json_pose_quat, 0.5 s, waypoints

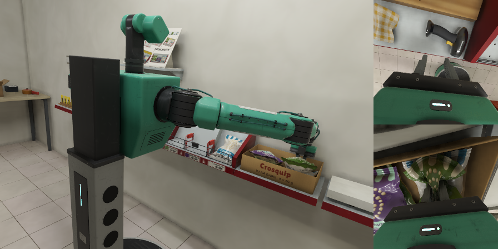R 658 -558 27, -11 0 -99, -2 -100 0, 17. L 501 405 129, 26 0 -97, 1 -100 0, 44. Base. Camera -554 -712 496, 78 57 -26, 60 -79 8
{"right": {"position": [0.658, -0.558, 0.027], "rotation": [0.001, 0.999, -0.009, -0.053], "gripper": 0.017}, "left": {"position": [0.501, 0.405, 0.129], "rotation": [0.002, 0.992, 0.004, 0.129], "gripper": 0.044}, "base": [0.000, 0.000, 0.000]}

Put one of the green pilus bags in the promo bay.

{"right": {"position": [0.644, -0.559, 0.102], "rotation": [0.001, 0.999, -0.009, -0.054], "gripper": 0.007}, "left": {"position": [0.501, 0.404, 0.130], "rotation": [0.001, 0.992, 0.004, 0.129]}}
